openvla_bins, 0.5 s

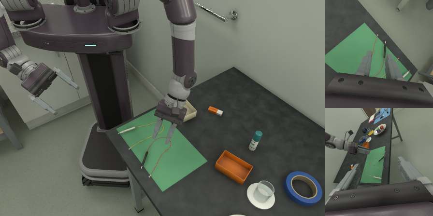R -312 -30 788, 79 61 1, -59 78 -20, 94. L -3 100 852, -32 89 33, -93 -37 9, 36. Camera 806, 0 -68 -73

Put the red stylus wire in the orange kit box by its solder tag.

128 128 128 128 128 128 255 98 206 112 139 172 124 98
